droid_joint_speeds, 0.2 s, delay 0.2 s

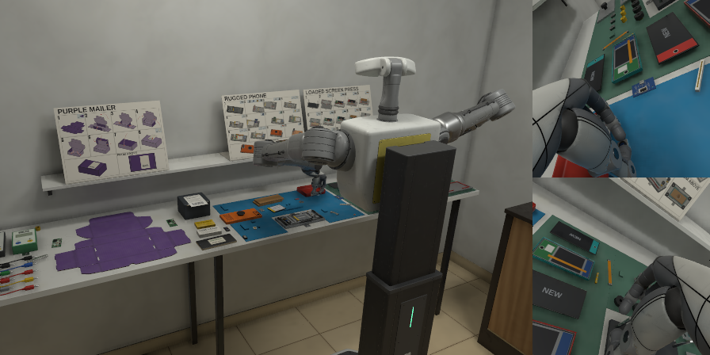R joints 22 105 -63 137 19 -45 98, 457 -459 154, 0 0 -100, 97 -24 0, 10, tips 17 32 122, 18 69 124, 7 47 80, -10 44 71. L joints 70 17 -86 77 70 -35 6, 645 -149 28, 0 0 -100, -31 95 0, 0, tips 18 -39 123, 19 -63 124, 7 -48 70, -11 -45 62. Torso joints 820. Base. Camera -1085 1025 896, 83 -43 -35, -45 -89 2

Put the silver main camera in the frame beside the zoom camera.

[0.00, 0.01, 0.00, -0.01, 0.01, 0.02, 0.00, 0.90, 0.000, 0.000, 0.000, 0.000, 0.000, 0.000, 0.000, 0.000, 0.000, 0.000, 0.000, 0.000, -0.05, 0.67, -0.09, 0.83, -0.12, 0.01, 0.08, 1.00, 0.000, 0.000, 0.000, 0.000, 0.000, 0.000, 0.000, 0.000, 0.000, 0.000, 0.000, 0.000, -0.004, 0.000, 0.000, 0.00]
